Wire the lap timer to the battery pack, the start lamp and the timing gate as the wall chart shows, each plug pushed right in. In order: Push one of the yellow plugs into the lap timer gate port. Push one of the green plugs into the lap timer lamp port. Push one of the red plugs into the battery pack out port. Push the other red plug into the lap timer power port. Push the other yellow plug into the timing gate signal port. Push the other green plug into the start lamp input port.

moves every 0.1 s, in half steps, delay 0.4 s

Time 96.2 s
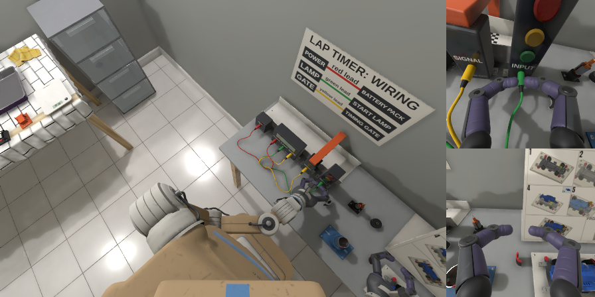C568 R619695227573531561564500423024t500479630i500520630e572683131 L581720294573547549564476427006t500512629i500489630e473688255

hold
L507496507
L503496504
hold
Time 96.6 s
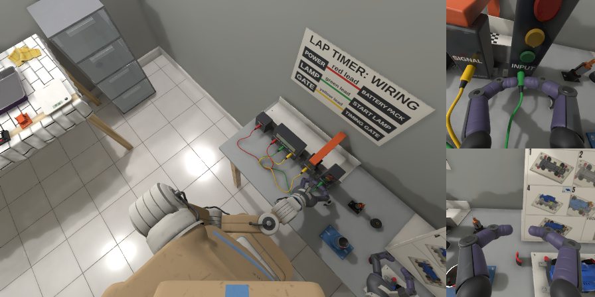C568 R619695227573531561564500423024t500479630i500520630e572682131 L581720294573547549564476427006t500512629i500489630e473688256

hold
hold
L500496500
L496496499t500487492i500520487
Lt500496497i500508496
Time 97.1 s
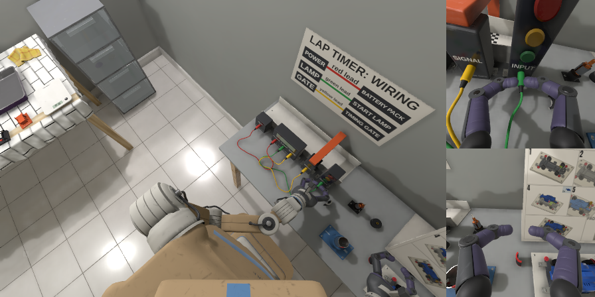C568 R619695227573531561564500423024t500479630i500520630e572682131 L581720294573547549564476427006t500512629i500489630e473688257

Lt500501500i500499500
Lt500503500i500497500
Lt500505500i500495500
Lt500506501i500494500
Lt500503500
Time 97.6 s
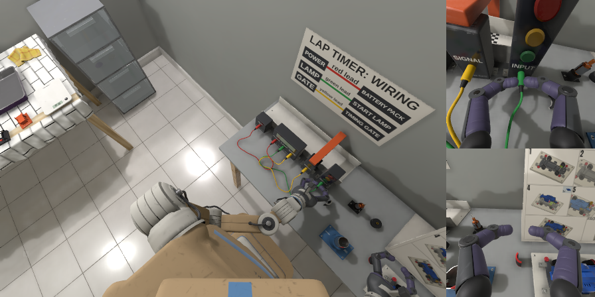C568 R619695228573531561564500423024t500479630i500520630e572682131 L580720294574547549564476427006t500512629i500490630e472688257

L498498500
Li500499500
hold
Lt500500501
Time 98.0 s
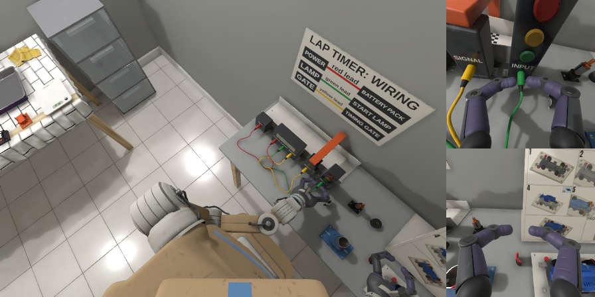C568 R619695227573531561564500423024t500479630i500520630e572682131 L580720294574547549564476427015t500517630i500485630e472688256

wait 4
L496498501
hold
hold
hold
L492478497t500502500i500498500
L483458494502500500500
L466446491508500501500i500498500
L450442491516500500500
